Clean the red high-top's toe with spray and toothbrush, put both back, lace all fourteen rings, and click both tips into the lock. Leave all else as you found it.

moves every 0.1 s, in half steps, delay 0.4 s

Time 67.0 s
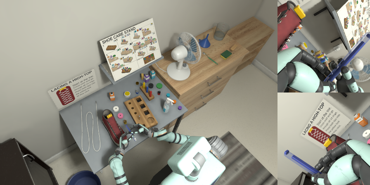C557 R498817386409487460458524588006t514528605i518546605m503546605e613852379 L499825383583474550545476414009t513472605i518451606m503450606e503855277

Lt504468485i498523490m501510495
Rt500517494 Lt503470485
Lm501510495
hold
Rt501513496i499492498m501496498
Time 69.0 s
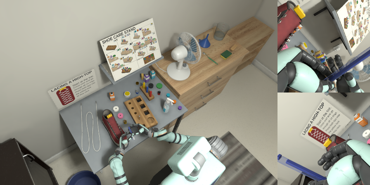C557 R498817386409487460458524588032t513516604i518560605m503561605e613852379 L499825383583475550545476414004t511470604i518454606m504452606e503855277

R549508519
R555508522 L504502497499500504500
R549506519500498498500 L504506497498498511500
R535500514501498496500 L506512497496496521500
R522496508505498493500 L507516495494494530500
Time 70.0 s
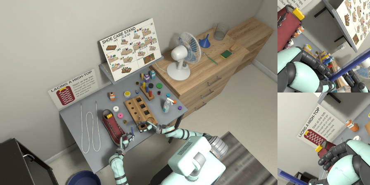C557 R511818391409491459458524588030t513518604i517560605m503561605e628848385 L500827382584489553551480416004t512470604i518454606m503453606e502855275

R517494505506498491500 L509518494493494536500e508502500
R517494505506496491500 L509518492493492536500
R518494507504496491500 L511518492492492534500
R518494507504498491500 L511518494492494534500
R515494505504498491500 L511518494492494534500
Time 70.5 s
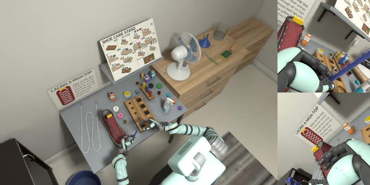C557 R516817394410500457458524587030t513518604i517560605m503561605e633841394 L502833381578520559561493421004t512470604i518454606m503453606e502855273

R515494505504498491500 L511520494492492534500e499500496
R517492505504498491500 L509520494492492534500e495498495
R513494504503498493500 L509520496492494534500
R511498502503498495500 L508520498492494534500
R506500501 L505520503493492536500e496500509
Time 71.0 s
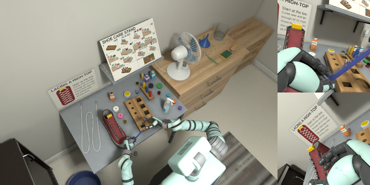C557 R521815396411511455458524588030t513518604i517560605m503561605e638833401 L504839380562549561566509426004t513470604i518454606m503453605e506856272

L505520507493492536500e488498511
L503520507492494534500
L501520506492494534500
L503520507492492534500e494498513
L503520507492492534500e487496515
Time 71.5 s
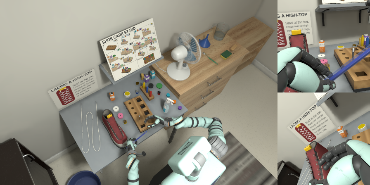C557 R524814397413517454458524588030t513518604i517560605m503561605e641827404 L505845380537571561566526429004t513470604i518453606m503454605e507857271

L502522508492492534500e499500516
L503522507492494534500e505502515
L505522507492494534500t505471486i498522489m501510495e489498518
L503522507492492534500e483496520
L502522508493492536500
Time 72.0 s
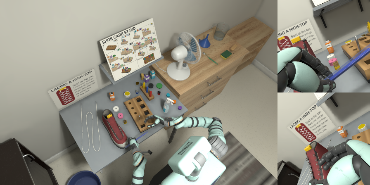C557 R524814397413517454458524588030t513518604i517560605m503561605e641827404 L505850382507582556559542431004t514470604i518453606m503454605e507856274

L503522507494494532500
L502514502496496519500
hold
L500502498t503470486m502508496
L500502498
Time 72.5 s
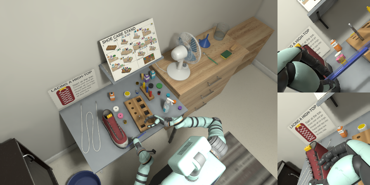C557 R524814397413517454458524588030t513518604i517560605m503561605e641827405 L504856385475583549547555431004t514470605i517453606m502455605e506856279

hold
hold
hold
R499500496
hold
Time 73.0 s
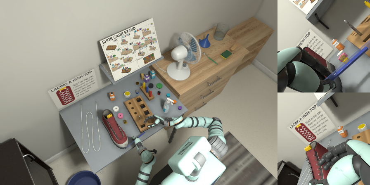C557 R524814397413517454458524588030t513518604i517560605m503561605e641827405 L504858385467582547544558431004t514470605i517453606m504455605e507856280

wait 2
L494508501505506493500t504464479i499527485m499511494
L489514506510510488500t504462477i498528484m499511493
L487514509509510486500m500512493
L485514507509510486500
L489512506
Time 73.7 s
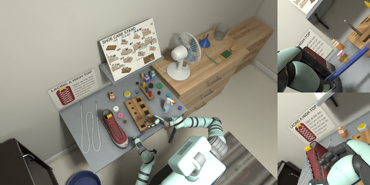C557 R524813397413517454458524588030t513518604i517560605m503561605e641827405 L504858386468582548544558431004t514470605i517453606m505454605e507856280

L495510505
L497508505
L495508505
L489504496
L486500491e480494494
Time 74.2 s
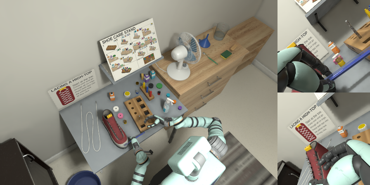C557 R524813397413517454458524588030t513518604i517560605m503561605e641827405 L501861388480581555544558432003t513470605i518453606m501455605e500855277

L495500497
L512500508
L521502512
L518502511
L504502499
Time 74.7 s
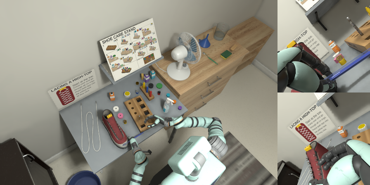C557 R524813397413517454458524588030t513518604i517560605m503561605e641827405 L499862388480581555544558432003t513470605i518453606m501455605e498854277

L487502486
L480504481
L485504485
L499504494
L513504506t504463478i497529483m504512493
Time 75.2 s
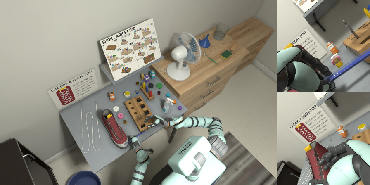C557 R524813397413517454458524588030t513518604i517560605m503561605e641827405 L502862390480581555544558432003t513470605i518453606m501455605e501854279

L521502512
L516500511
L502498502
L486498491
L479500486e475492488
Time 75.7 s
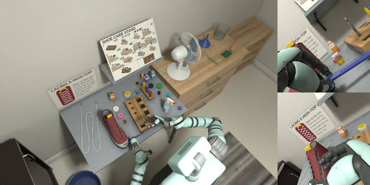C557 R524813397413517454458524588030t513518604i517560605m503561605e641827405 L501863389480581555544558432003t512470605i518454606m501455605e500854277

L481500487e478492490
L495500497
L512500508
L521502512
L518502511m504514492
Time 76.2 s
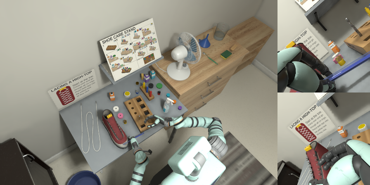C557 R524813397413517454458524588030t513518604i517560605m503561605e641827405 L499862389480581555544558432003t512470604i518454606m501455605e499854278

L504502499
L489502486
L482502481
L482504483m502513492
L497506494
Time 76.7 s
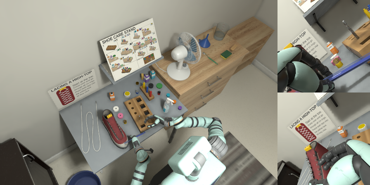C557 R524813397413517454458524588030t513518604i517560605m503561605e641827404 L502862391480581555544558432003t512470604i518454606m501454605e501854280

L514504508
L521502512t510464478i498526484m498513493
L518500511e503500518
L502498502t518469482i498518489m498512494e491498508
L486498492
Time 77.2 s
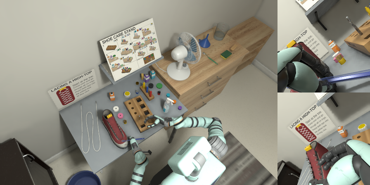C557 R524813397413517454458524588030t513518604i517560605m503561605e641827404 L500863388480581556544558432002t507469604i518456605m507452606e499854277

L488500492
hold
hold
L500502498
R500502498
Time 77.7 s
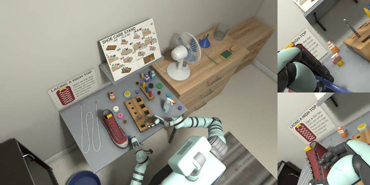C557 R524813397413517454458524588030t513518604i517560605m503561605e641827405 L501862390480581555544558432000t498463600i517463603m503456604e500854279

Li498519488
hold
L498502498
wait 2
L500488498
L500474498
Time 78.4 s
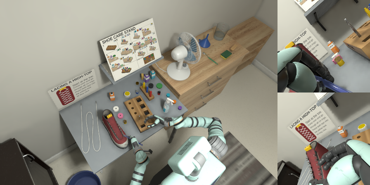C557 R524813397413517454458524588030t513518604i517560605m503561605e641827405 L501862389480581555544558432000t497463600i517464603m503456604e499854278

R502506498500502498500 L500468498
R503516495501504496500 L498466500
R505536493503510493500 L493458507
R509556492502518491500 L491452514e486490531
R509564492502522489500 L489448516e483488536
R509566492502522487500e494542458 L487448515
